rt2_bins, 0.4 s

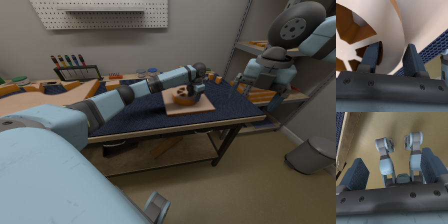R 511 7 266, 0 0 -100, 0 -100 0, 94. L 699 257 66, -1 0 -100, -42 -91 0, 45. Camera 136 49 462, 61 44 -66, 58 -81 0

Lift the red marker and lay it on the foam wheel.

0 128 128 128 128 128 128 0 128 128 139 128 128 128 133
